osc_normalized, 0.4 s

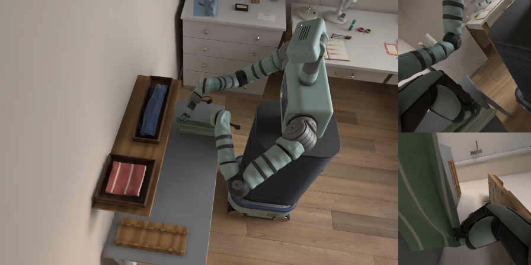R 563 58 939, 58 14 -80, 9 97 24, 0, tips 14 32 104, 17 46 103, 5 42 107. L 347 59 941, -7 0 -100, 3 100 0, 0, tips 12 -24 104, 17 -36 103, 4 -36 105. Base. Camera 417 903 2111, 3 -55 -83, -99 -11 4

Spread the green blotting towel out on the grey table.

[0.002, -0.077, -0.091, 0.019, 0.035, 0.001, 1.00, 0.000, 0.000, 0.000, 0.000, 0.000, 0.000, 0.000, 0.000, 0.000, 0.004, -0.085, -0.091, 0.048, -0.005, 0.007, 1.00, 0.000, 0.000, 0.000, 0.000, 0.000, 0.000, 0.000, 0.000, 0.000, 0.000, 0.000, 0.000]
